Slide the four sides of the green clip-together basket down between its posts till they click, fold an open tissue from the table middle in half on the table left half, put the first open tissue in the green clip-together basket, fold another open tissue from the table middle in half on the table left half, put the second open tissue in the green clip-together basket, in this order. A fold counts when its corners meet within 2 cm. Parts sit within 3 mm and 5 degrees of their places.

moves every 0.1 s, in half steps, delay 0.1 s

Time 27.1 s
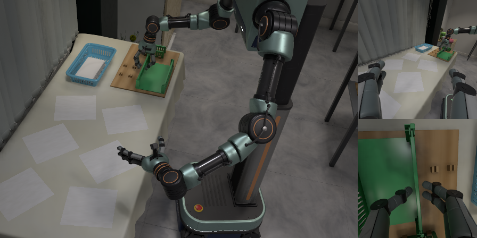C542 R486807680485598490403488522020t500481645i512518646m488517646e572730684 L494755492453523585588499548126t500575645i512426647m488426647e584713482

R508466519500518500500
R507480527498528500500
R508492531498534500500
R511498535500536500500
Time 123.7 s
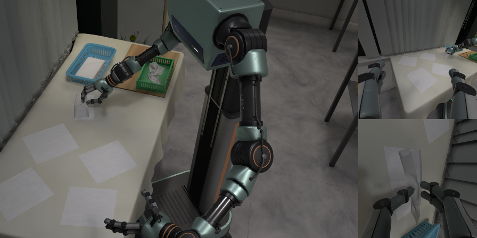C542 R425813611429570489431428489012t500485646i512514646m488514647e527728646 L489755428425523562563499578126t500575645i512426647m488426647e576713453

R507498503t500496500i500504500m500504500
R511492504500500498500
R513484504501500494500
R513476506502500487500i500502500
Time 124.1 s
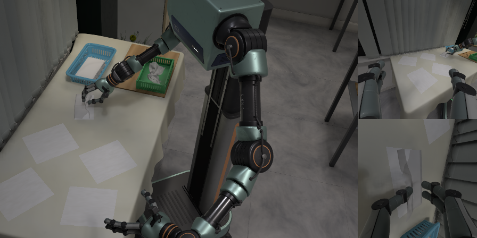C542 R427812611430570489430429489018t500482646i512517646m488517647e528728646 L489755428425523562563499578126t500575645i512426647m488426647e576713453

R507472505503500481500
R494470501505500473500
R485472497506500466500
R480474494505500464500
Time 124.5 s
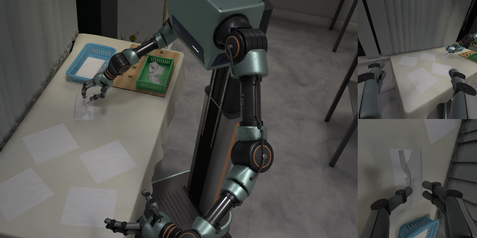C542 R427806611442581491420441487020t500481646i512518647m488518647e526726651 L489755428425523562563499578126t500575645i512426647m488426647e576713453

R480480492505500462500t500505500i500495500m500495500
R483490485505500462500
R484500481505500462500t500505500i500495500m500495500
R485508476505500462500t500505500i500495500m500495500
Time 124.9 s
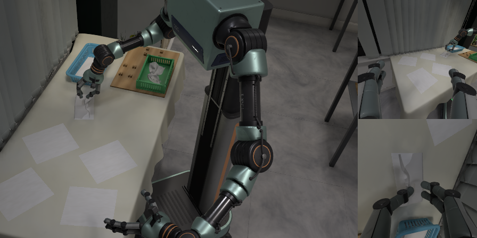C542 R424804609463593494409462486014t500484646i512515647m488515647e513728650 L488755428425523561563499578126t500575645i512426647m488426647e576713453

R485510474505500464500t500506497i500495498m500495498
R485510474506500466500t500502500i500498500m500498500
R487510476506500468500t500506497i500495498m500495498
R491506483504500477500t500514494i500489496m500489496
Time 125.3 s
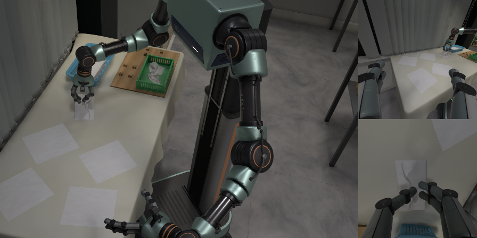C542 R421806603491600499402491484003t500490644i512510646m488510646e499732638 L488755428425523561563499578126t500575645i512426647m488426647e576713453

R496502491502500487500t500500501i500499500m500499500
R500500498t500494503i500503502m500503502
hold
R500498502500500500500
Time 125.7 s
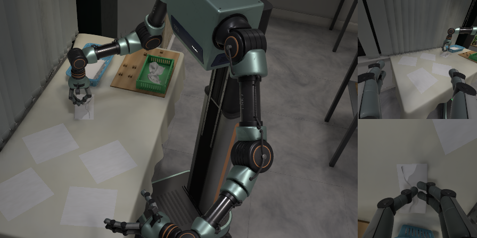C542 R420807601500600500401500484000t500493644i512507645m488507646e492732632 L488755428425523562563499578126t500575645i512426647m488426647e576713453

hold
Rm500501500
R501502504
R496504513
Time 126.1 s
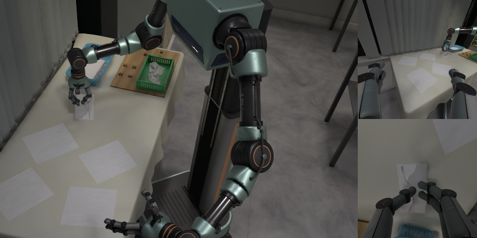C542 R420807601500600500401500484003t500489645i512509646m488509647e492732632 L489755428425523562563499578126t500575645i512426647m488426647e576713453

R490510524500502500500
R482516536
R481522538500502500500
R486526531
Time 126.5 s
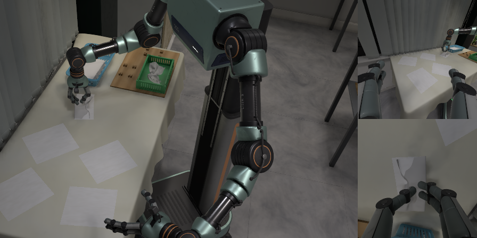C542 R418810606500600500401500485003t500489645i512509646m488509647e490731634 L489755428425523562563499578126t500575645i512426647m488426647e576713453

R492532522
R498534509
R500532502
R500522502
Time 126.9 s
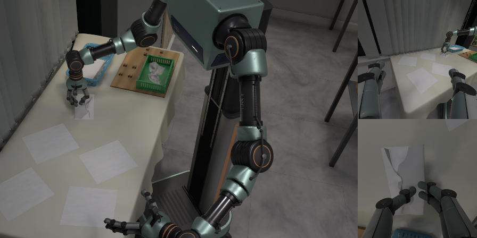C542 R416817610500600500401500486003t500489645i512509646m488509647e487730633 L488755428425523561563499578126t500575645i512426647m488426647e576713453

R502512502t500497500i500503500m500503500
R504504501
R507500503t500495500i500506500m500505500
R509500502t500495500i500506500m500506500
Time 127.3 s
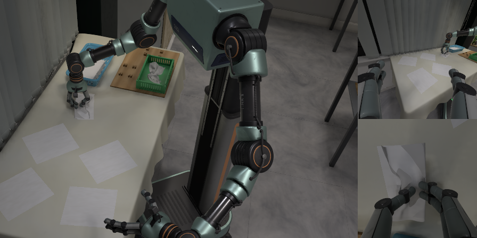C542 R416820610500600500401500486007t500487645i512511646m488511646e486731632 L489755428425523562563499578126t500575645i512426647m488426647e576713453

R509500502t500492500i500508500m500508500
R509500502t500493501m500507501
R507500503t500492501i500507501m500509501
R507500503t500494501
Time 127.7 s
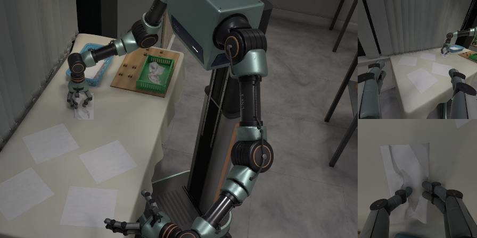C542 R418820610500600500401500486020t500481645i512518646m488518646e487731632 L489755428425523562563499578126t500575645i512426647m488426647e576713453

R507500503t500492500i500506500m500509500
R507500503t500492500i500506500m500508500
R507500503t500491500i500508500m500509500
R509500502m500507500
